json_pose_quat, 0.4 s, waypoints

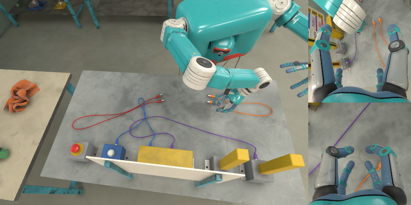R 396 -147 98, 2 -63 -78, -71 54 -46, 36, tips 0 -24 123, 25 0 123, 0 25 123, -25 0 123. L 439 95 271, -14 -79 -59, -98 20 -3, 126, tips 0 73 123, 73 0 123, 0 -73 123, -73 0 123. Base. Camera 694 -506 860, -48 7 -87, 27 96 -7
{"right": {"position": [0.396, -0.147, 0.098], "rotation": [0.121, 0.362, -0.870, 0.312], "gripper": 0.036, "thumb": [0.000, -0.024, 0.123], "index": [0.025, 0.000, 0.123], "middle": [0.000, 0.025, 0.123], "ring": [-0.025, 0.000, 0.123]}, "left": {"position": [0.439, 0.095, 0.271], "rotation": [0.340, 0.558, -0.697, 0.295], "gripper": 0.126, "thumb": [0.000, 0.073, 0.123], "index": [0.073, 0.000, 0.123], "middle": [0.000, -0.073, 0.123], "ring": [-0.073, 0.000, 0.123]}, "base": [0.000, 0.000, 0.000]}

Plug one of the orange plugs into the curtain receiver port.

{"right": {"position": [0.306, -0.112, 0.066], "rotation": [0.193, 0.131, -0.937, 0.259], "middle": [0.000, 0.026, 0.123]}, "left": {"position": [0.438, 0.096, 0.271], "rotation": [0.340, 0.558, -0.697, 0.296]}, "base": [0.000, 0.000, -0.001]}
